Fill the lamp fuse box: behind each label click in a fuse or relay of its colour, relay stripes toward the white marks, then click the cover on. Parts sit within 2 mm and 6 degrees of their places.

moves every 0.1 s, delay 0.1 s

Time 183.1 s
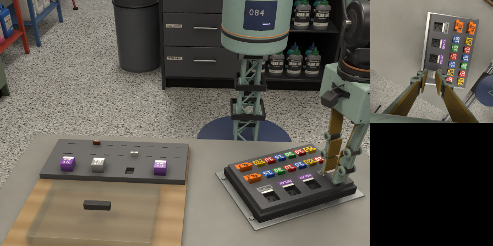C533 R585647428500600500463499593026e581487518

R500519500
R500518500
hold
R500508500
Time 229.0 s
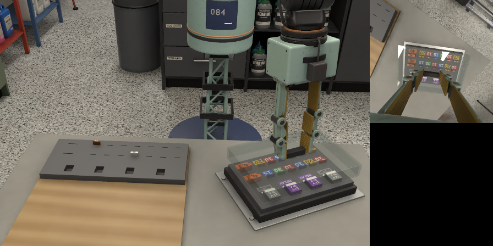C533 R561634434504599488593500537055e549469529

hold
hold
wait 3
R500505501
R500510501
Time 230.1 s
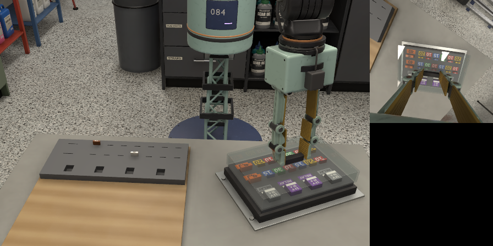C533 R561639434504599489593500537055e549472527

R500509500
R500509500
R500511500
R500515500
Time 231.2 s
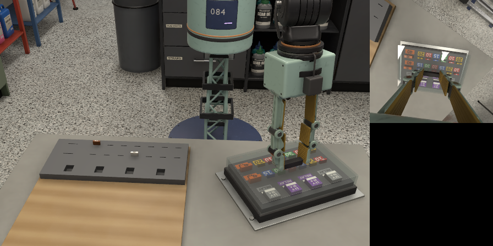C533 R561642434505599488593500537055e549474526

R500501500
R500498500
hold
hold
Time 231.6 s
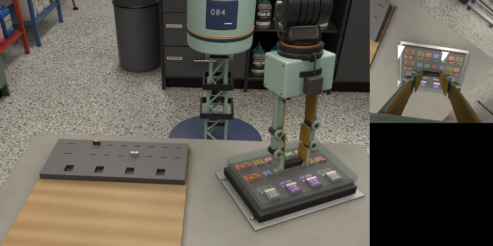C533 R561642434504599488593500537055e549474527

hold
R500498500500500500519
hold
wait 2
R500501500
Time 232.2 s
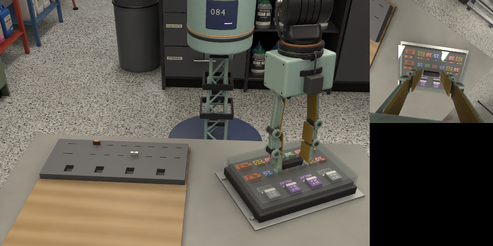C533 R561641434504599488593500537074e549473527

hold
R500495500
R500485500
R500473500
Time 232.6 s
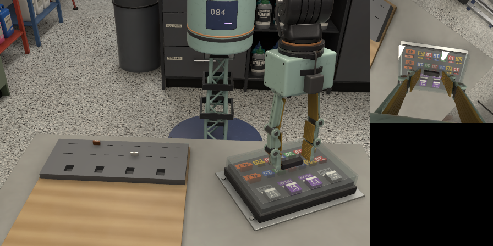C533 R561640434504599488593500537074e549473527

R500463500
R500458500
R500461501
R500471500
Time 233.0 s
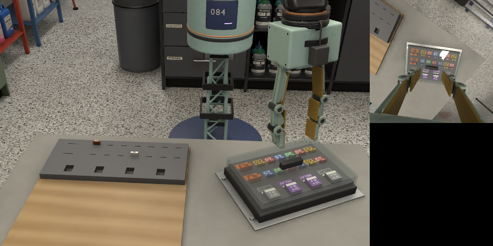C533 R561624434504599487593501537074e549463532

R500481500
R500490500
hold
hold
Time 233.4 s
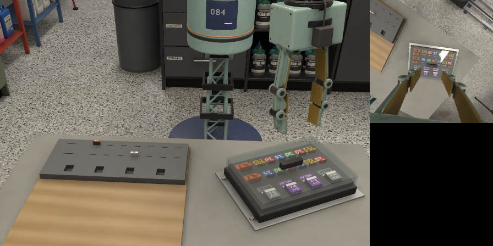C533 R561616434504599488593500537074e549458535

hold
hold
hold
hold
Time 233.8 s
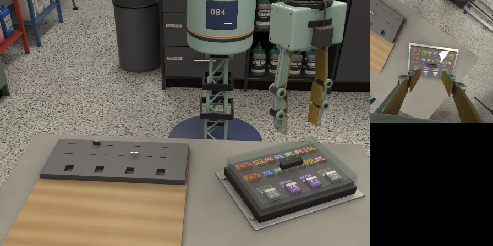C533 R561616434504599488593500537074e549458535

hold
hold
hold
hold
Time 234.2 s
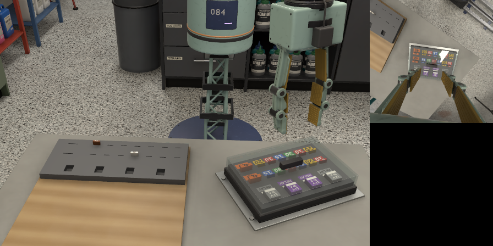C533 R561617434504599488593500537074e549458535

done
